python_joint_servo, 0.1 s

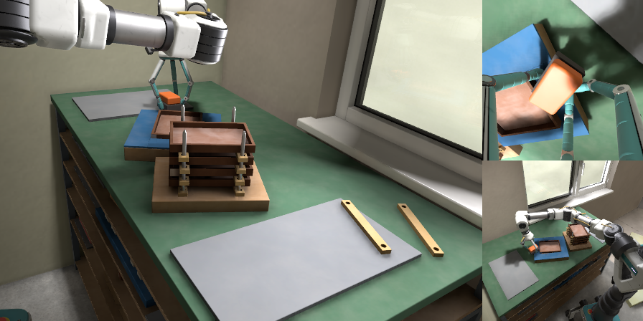R joints 71 67 -61 76 -102 105 -114, 508 -490 859, -19 -4 -98, 50 -86 -6, 37, tips 0 -40 199, 5 17 194, -4 16 194. Torso joints 296. Base. Camera -738 -484 1290, 88 -17 -44, -15 -99 8
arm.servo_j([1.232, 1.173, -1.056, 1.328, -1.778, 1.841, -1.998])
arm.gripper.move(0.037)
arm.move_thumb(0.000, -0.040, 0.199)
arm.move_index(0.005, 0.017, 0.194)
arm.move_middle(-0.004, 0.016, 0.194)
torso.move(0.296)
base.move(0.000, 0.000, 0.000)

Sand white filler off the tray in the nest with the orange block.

arm.servo_j([1.218, 1.177, -1.026, 1.271, -1.753, 1.772, -1.956])
arm.gripper.move(0.022)
arm.move_thumb(0.000, -0.004, 0.189)
arm.move_index(-0.004, -0.009, 0.186)
arm.move_middle(0.002, -0.003, 0.189)
